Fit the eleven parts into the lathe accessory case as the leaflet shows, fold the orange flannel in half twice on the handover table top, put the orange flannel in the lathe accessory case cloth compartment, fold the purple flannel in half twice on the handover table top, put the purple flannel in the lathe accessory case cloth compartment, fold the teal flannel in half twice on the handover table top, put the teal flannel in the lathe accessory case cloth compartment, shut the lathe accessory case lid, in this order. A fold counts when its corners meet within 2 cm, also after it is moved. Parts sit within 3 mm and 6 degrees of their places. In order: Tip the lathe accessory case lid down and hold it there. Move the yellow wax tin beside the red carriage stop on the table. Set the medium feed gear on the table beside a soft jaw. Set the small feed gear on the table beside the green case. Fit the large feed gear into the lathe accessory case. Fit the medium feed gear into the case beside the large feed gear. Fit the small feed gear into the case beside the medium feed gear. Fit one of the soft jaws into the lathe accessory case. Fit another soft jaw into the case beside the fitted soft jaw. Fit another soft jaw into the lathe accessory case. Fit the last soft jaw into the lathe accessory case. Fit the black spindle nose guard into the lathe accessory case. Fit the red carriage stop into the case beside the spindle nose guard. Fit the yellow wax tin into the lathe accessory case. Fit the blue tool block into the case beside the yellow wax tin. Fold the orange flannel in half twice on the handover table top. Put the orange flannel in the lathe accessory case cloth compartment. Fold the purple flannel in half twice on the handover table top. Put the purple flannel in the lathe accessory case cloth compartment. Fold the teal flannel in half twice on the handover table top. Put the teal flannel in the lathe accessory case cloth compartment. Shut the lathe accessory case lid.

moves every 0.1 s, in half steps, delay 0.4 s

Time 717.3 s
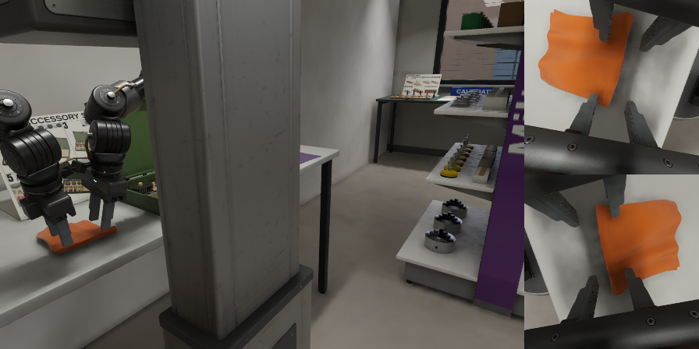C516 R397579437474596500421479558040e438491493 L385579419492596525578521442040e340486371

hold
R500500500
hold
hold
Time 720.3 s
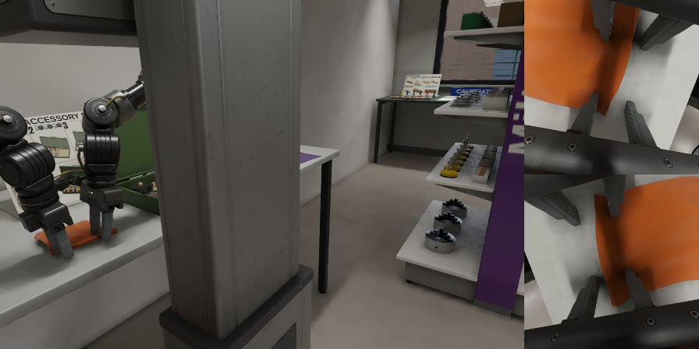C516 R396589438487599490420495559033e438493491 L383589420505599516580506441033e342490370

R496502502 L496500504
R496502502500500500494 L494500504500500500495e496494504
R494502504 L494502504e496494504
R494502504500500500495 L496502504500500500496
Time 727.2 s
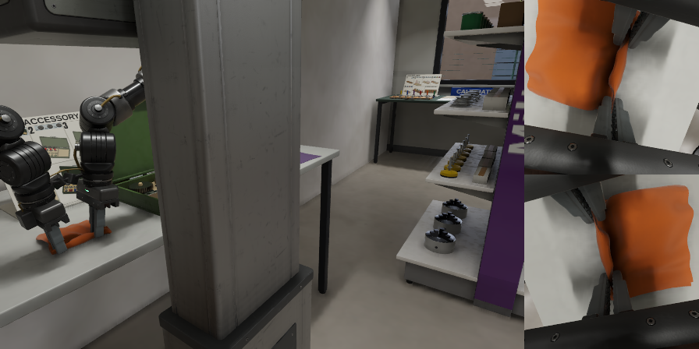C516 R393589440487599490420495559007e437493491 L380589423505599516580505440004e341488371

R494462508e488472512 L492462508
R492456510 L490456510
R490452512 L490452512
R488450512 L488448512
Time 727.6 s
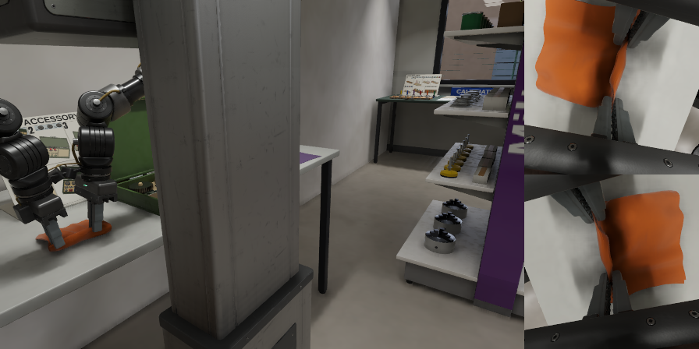C516 R392585441487599490420495559006e436491492 L379585423505599516580505441004e340486371

R486450512 L488450512
R486448512 L486448514e486460514
R488448512 L488448512e486458514
R488446512 L490446510
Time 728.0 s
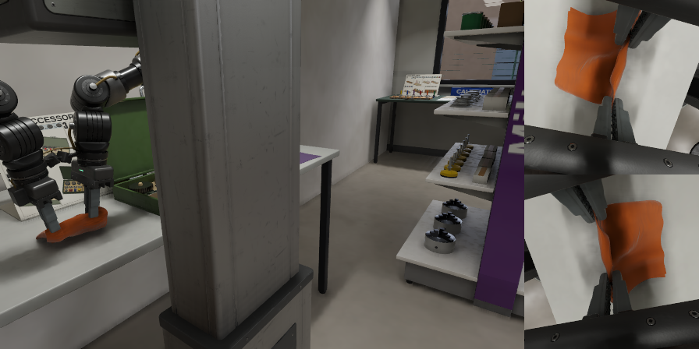C516 R390576443486599491420495559006e434485495 L377576425506599516580505441004e337481372

R492446508 L492448508
R496446506 L494448508
R498446504500502500500e490460512 L496446506500502500500
R498446504e484448510 L498444504
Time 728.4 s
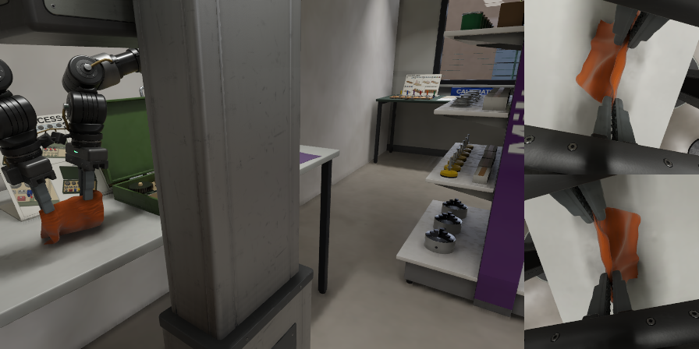C516 R387565446486599490420495559006e432479498 L375565428505599516580505441004e334473374

R498446504e482440510 L498444504
R500446502500502498500e484444508 L498446502
R498446502e486442508 L498446504500502500500
R498448502e486440506 L498448504
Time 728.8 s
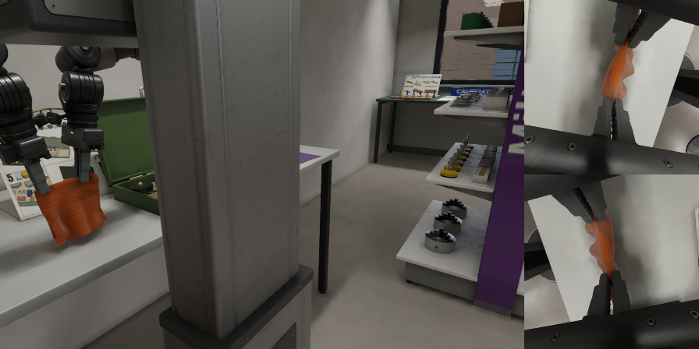C516 R386554447486599491420494560006e430471501 L374554429506599516580505440004e332466375

R500468502e492458506 L498468502
Re496482502 L500488500
hold
hold
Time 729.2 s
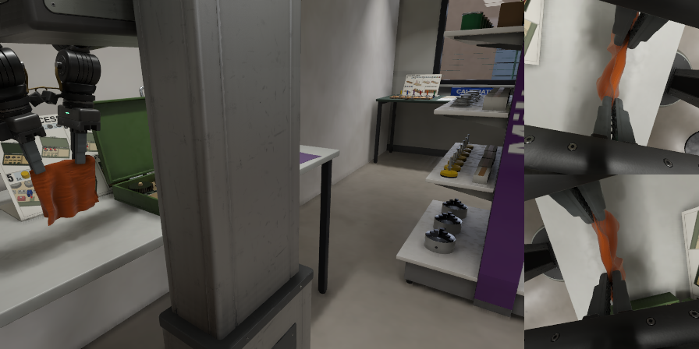C516 R386543448486599491421495561006e427459503 L373542430506599516579505439004e330458377

R500500500
hold
hold
hold
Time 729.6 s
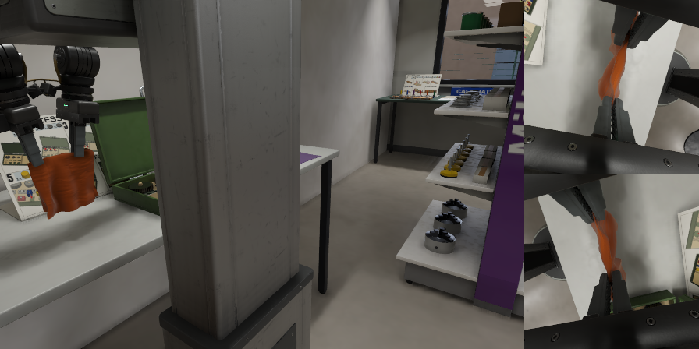C516 R386540448487599491421495561006e426454503 L373540430506599516579505439004e329455377

hold
hold
hold
hold
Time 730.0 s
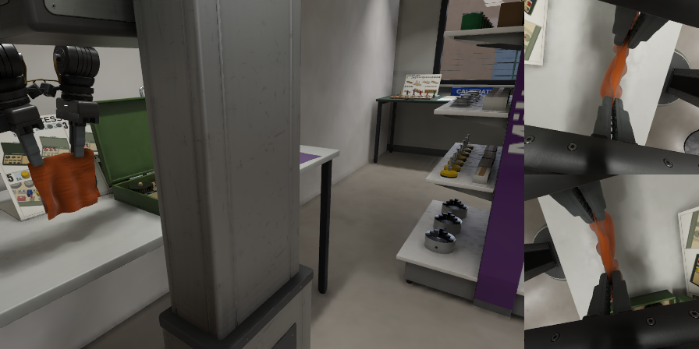C516 R386540448487599491421495561006e426454503 L373540430506599516579505439004e329455377

hold
hold
hold
hold
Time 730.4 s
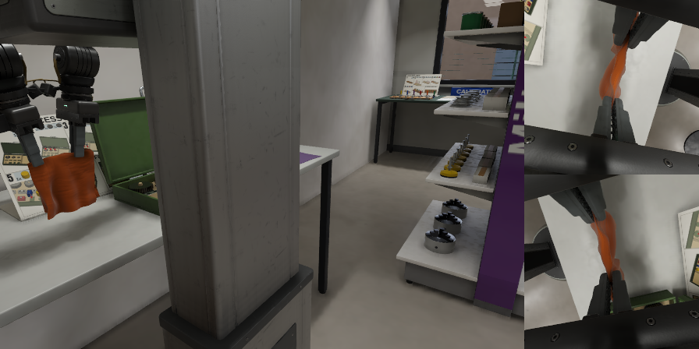C516 R386540448487599491421495561006e426454503 L373540430506599516579505439004e329455377

hold
hold
hold
hold
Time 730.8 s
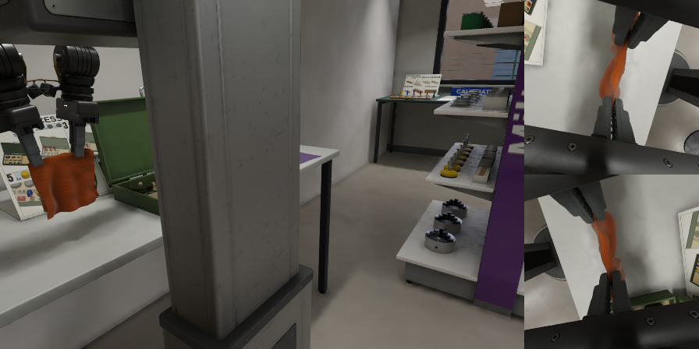C516 R386540448487599491421495561006e426454503 L373540430506599516579505439004e329455377

hold
hold
B500500499
B500500494
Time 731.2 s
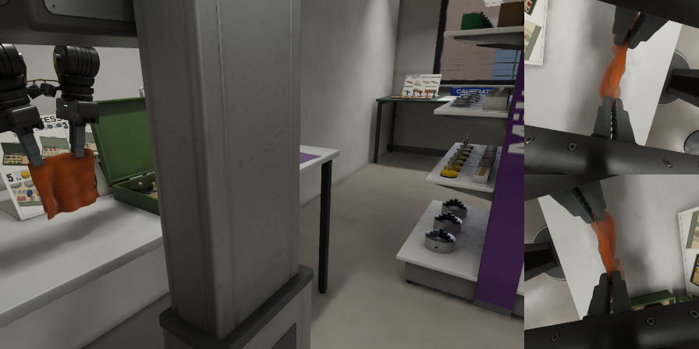C516 R386540448487599491421495561006e426454503 L373540430506599516579505439004e329455377

B500500487
B500500479
R502498502 L502498502 B500500471
B500500464
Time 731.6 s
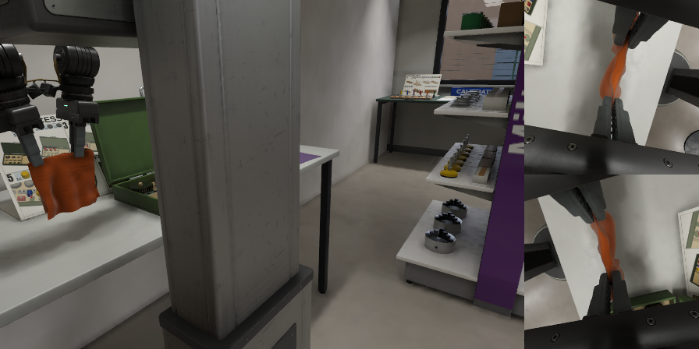C516 R386540448487599491421495561006e426454503 L373540430506599516579505439004e329455377

R502498502 B500500457
R502500502500502500500 B500500451
L502500500500502502500 B500500444
L502500502 B500500439
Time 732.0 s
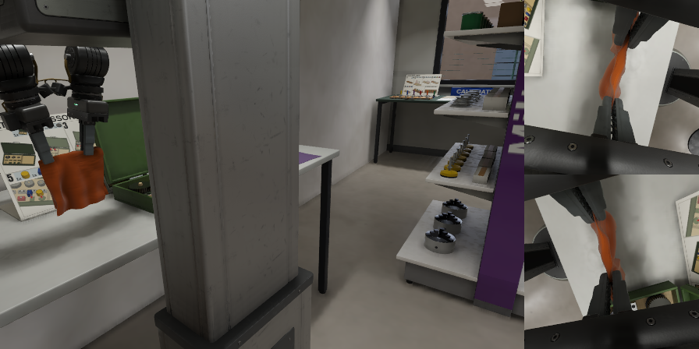C516 R391540453486599492425495566006e433454505 L377540436507599515575505434004e330455384

B500500433
R504500500 B500500428
B500500423
B500500420
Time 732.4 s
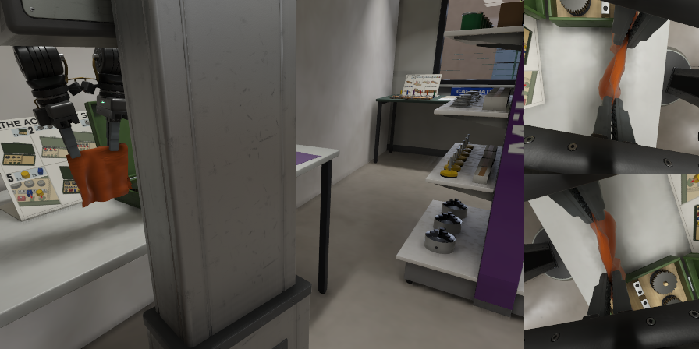C516 R403540463485599494436495576006e451454508 L387540448509599514564505423004e333455403

B500500417
B500500414
R502498500 B500500413
B500500411
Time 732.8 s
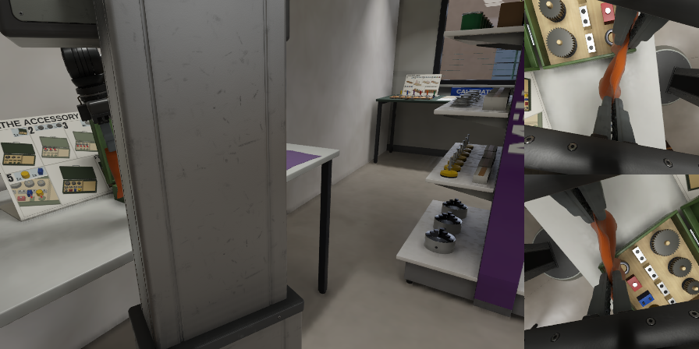C516 R423540474484599497453495588006e478454508 L404540463511599512547506412004e341455429

B500500409
L502498498 B500500409
B500500410
B500500413
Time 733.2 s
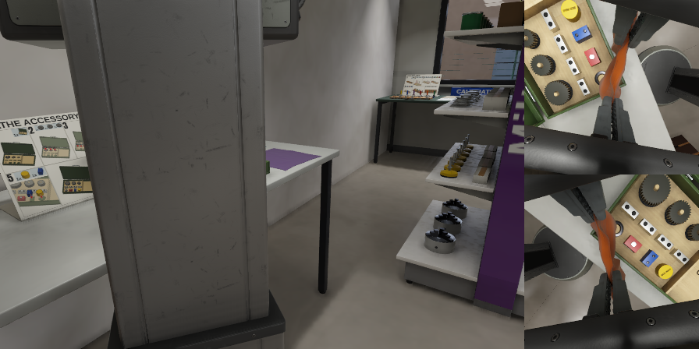C516 R449540481484599501476495597006e510454501 L428540475514599509524506403004e358455457

B500500413
B500500417
B500500420
B500500423
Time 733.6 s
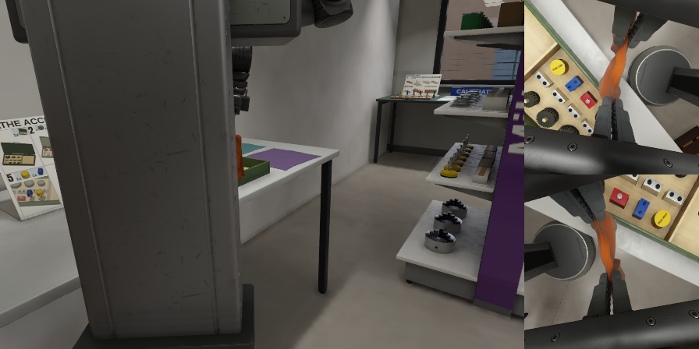C516 R477540482485599505501495600006e541454486 L455540481515599505499506400004e383455481

L498500500 B500500428
B500500434
R498500500 B500500439
B500500445
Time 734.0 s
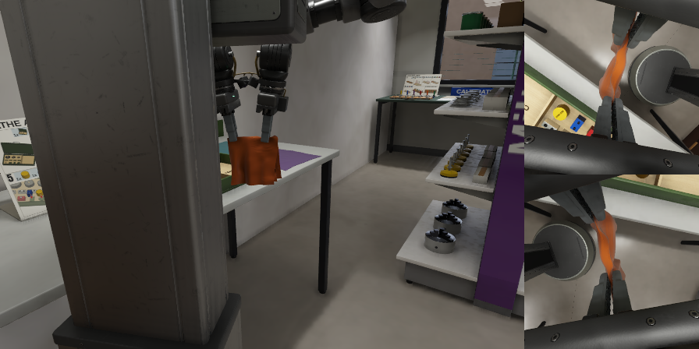C516 R501540476486599508524495597006e565454465 L480540481516599502476506403004e411455498

B500500452
B500500458
B500500465
L498500500 B500500472
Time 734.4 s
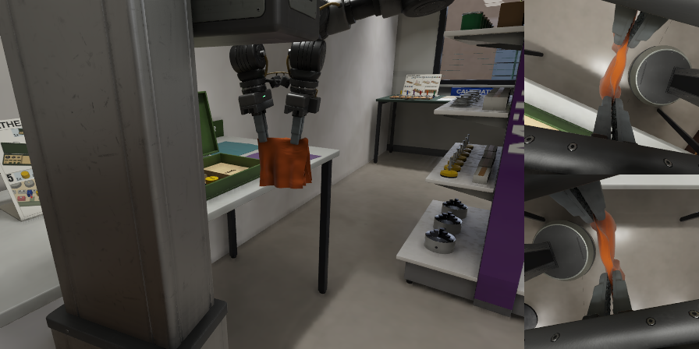C516 R520540467488599511542495591006e581454443 L500540476516599498458506409004e436455506

B500500479
R498500502 B500500487
R496502502 L496500502
B503500499
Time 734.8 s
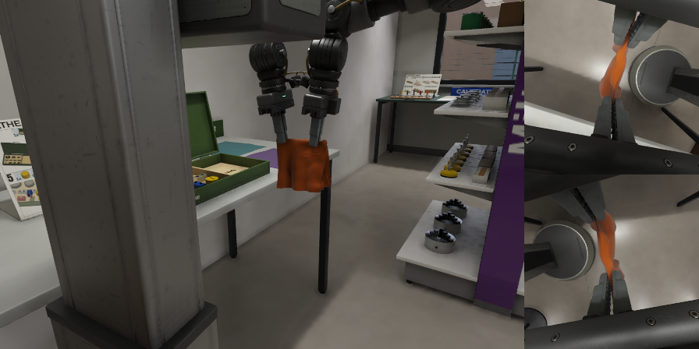C516 R530540460489599512552495585006e589454428 L511540471516599497448506415004e452455508

R498500500 B508500501
B514500501
B519500501
B524500500
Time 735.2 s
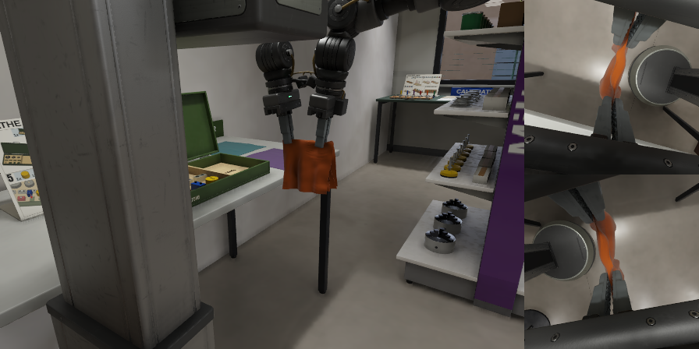C516 R533540458490599513555495584006e591454423 L514540470516599496445506417004e458455509

B530500500
B536500500
B541500500
B546500501
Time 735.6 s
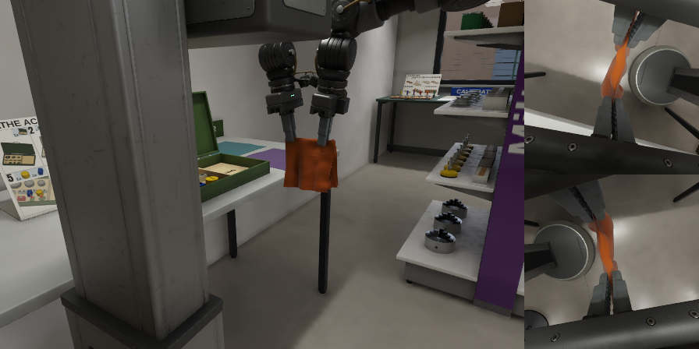C516 R536540463490599513555495584006e593454427 L517540475516599496445506417004e460455513

B550500501
L502502502 B555500501
B558500500
B561500500
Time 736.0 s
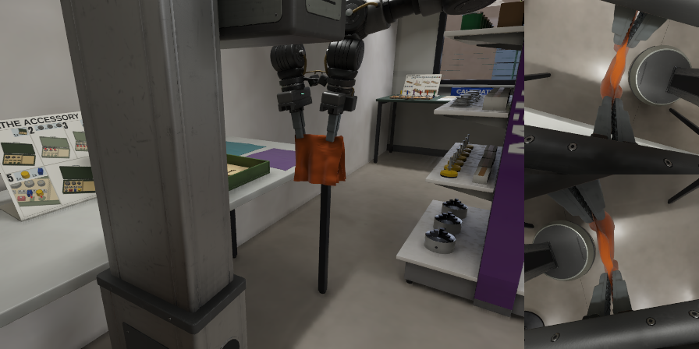C516 R544540476490599513555495584006e601454439 L525539487516599496445506417004e468455525

B565500500
B569500501
B571500501
B573500501
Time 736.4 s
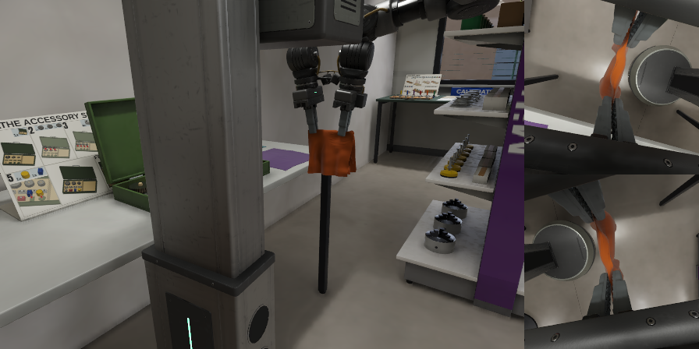C516 R556540495490599512555495584006e613454458 L538540507516599496445506416004e480455543

B573500500
B576500500
B576500500
B576500501
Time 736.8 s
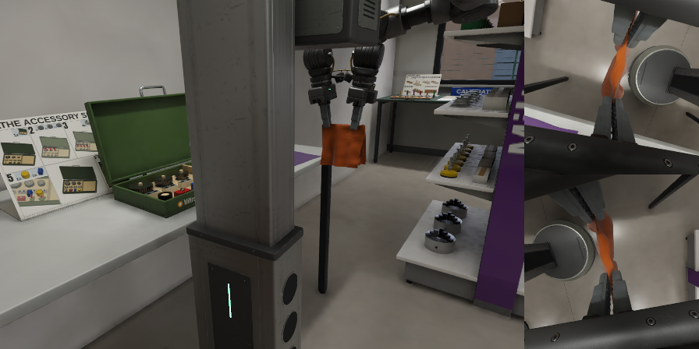C516 R571540519490599512554495584006e628454481 L553540530516599496445506416004e494455566

B575500501
B574500501
B573500501
L500498498500500500500 B571500501
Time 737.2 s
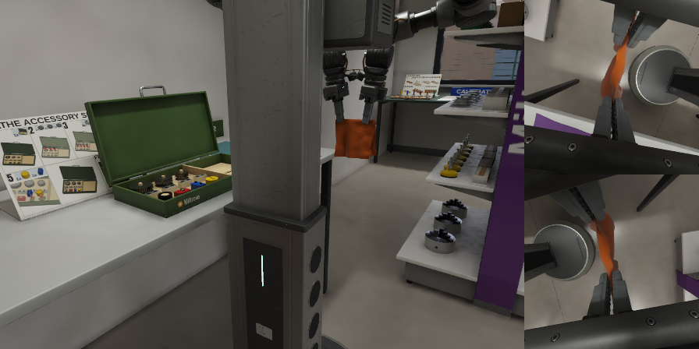C516 R588540545490599512554495584006e644454507 L569540557516599496446506416004e511455592

B571500500
B567500500
B565500500
B562500501
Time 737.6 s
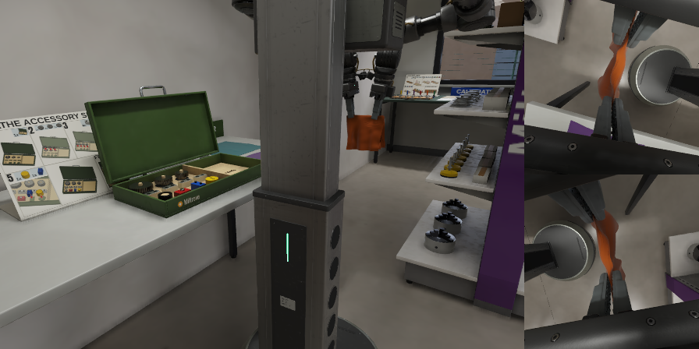C516 R604540571490599512554495584006e660454533 L585540582516599496446506416004e527455618

B558500501
B554500500
B550500500
L498500498 B545500500
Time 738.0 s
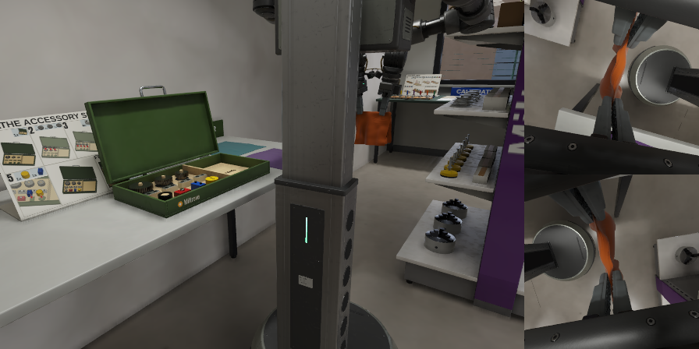C516 R619540595490599512554495584006e676454557 L600540606516599496446505416004e542455642

B540500501
B535500500
B530500500
B525500500
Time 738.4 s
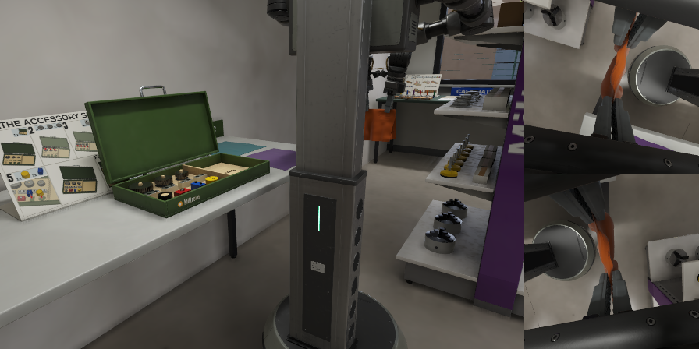C516 R630540613490599512554495584006e688454576 L612540624516599496446505416004e554455661

B519500500
B513500500
B507500500
B503500501
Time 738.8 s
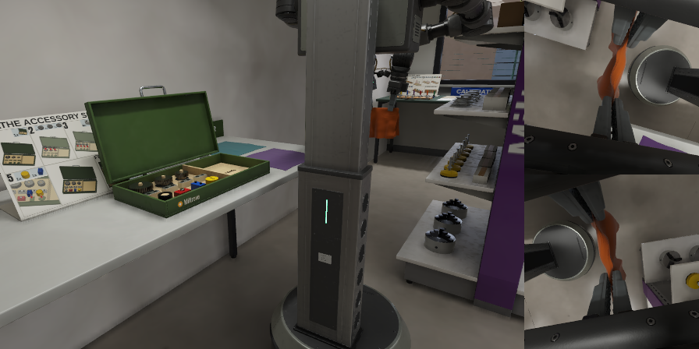C516 R638540625490599512554495584006e696454589 L619540636516599496446505416004e562455673

B500500504
B500500510
B500500517
B500500523
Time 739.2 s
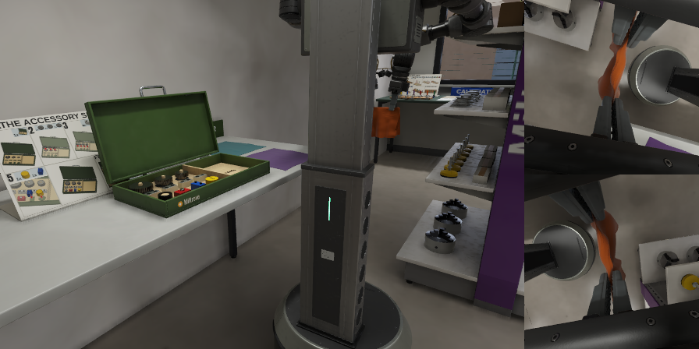C516 R641540629490599512554495584006e699454594 L622540640516599496446505416004e565455678

R498498504 L498498504 B500500529
B500500534
B500500540
R498500498500498500500 B500500545
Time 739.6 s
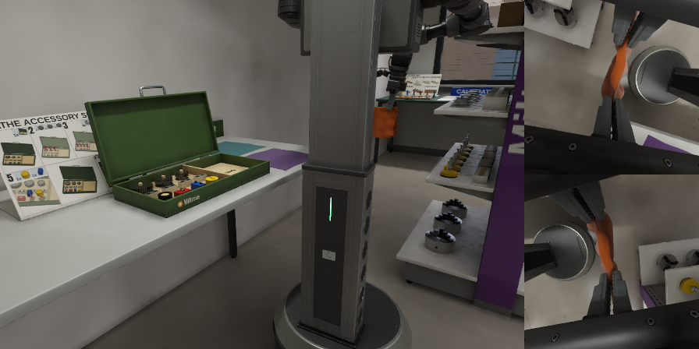C516 R638540631489599512551495586006e698454597 L619540641516599497449506414004e562455678

B500500550
B500500555
B500500559
R498500500 L498500500500498500500 B500500564
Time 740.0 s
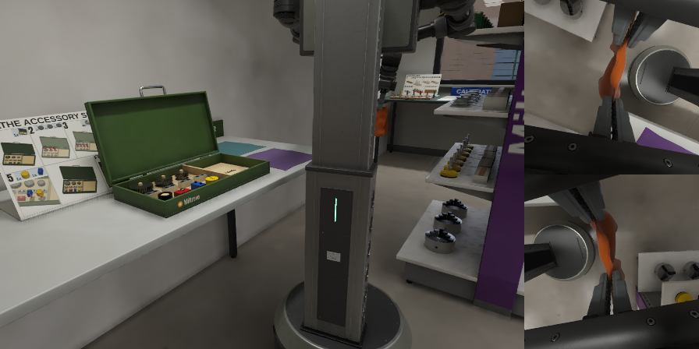C516 R628540637488599511542495591006e692454609 L608539646516599498458505409004e549455677

B500500569
B500500573
B500500576
B500500579
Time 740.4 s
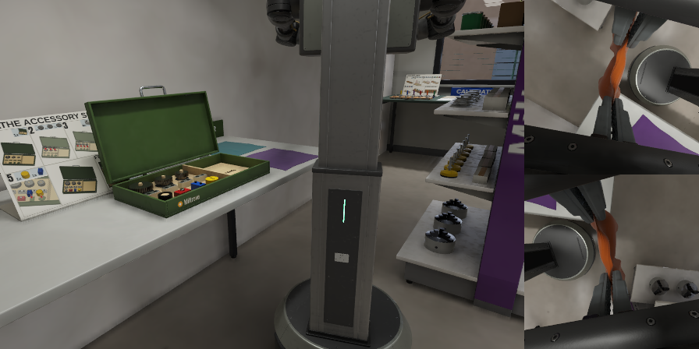C516 R613540645486599509526495596006e681454626 L592540650516599501473505404004e529455671

B500500582
B500500585
R498498500 L498500498 B500500586
B500500588
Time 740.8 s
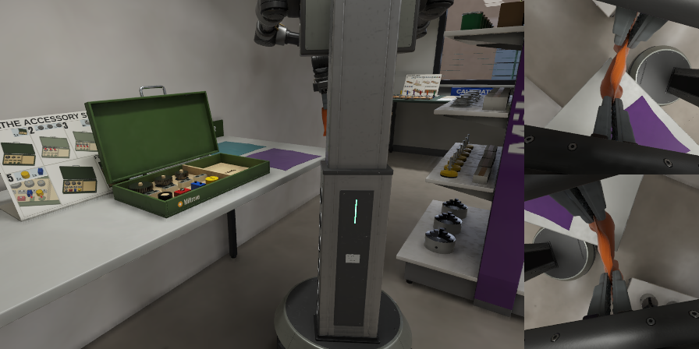C516 R590540650485599506506495600006e662454646 L569540651516599504494505400004e504455660

B500500590
R500500498 B500500591
B500500592
B500500592
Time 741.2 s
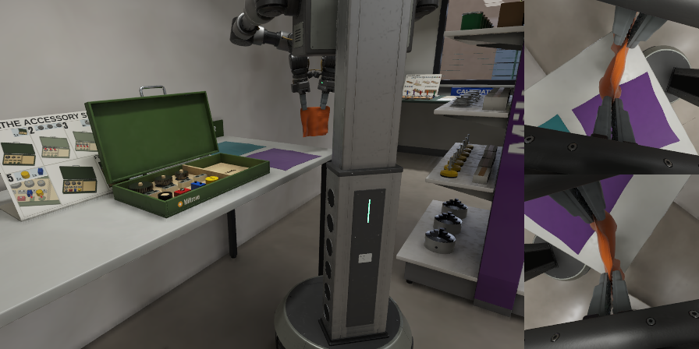C516 R564540651484599502482495598006e635454664 L543540647514599508518505402004e478455640

B500500592
B500500590
B500500590
B500500590
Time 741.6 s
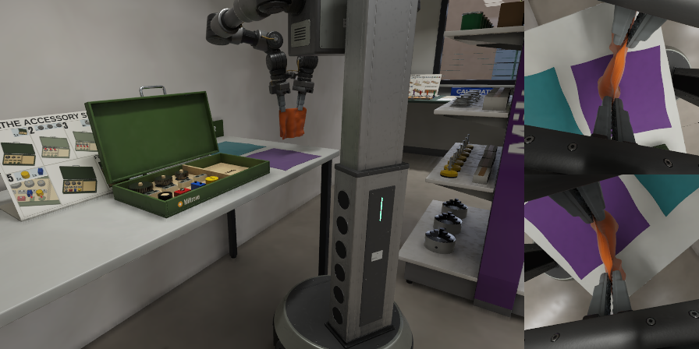C516 R536540645484599498457495590006e602454675 L517540635512599511543505410004e457455612

B500500587
B500500584
B500500582
B500500579
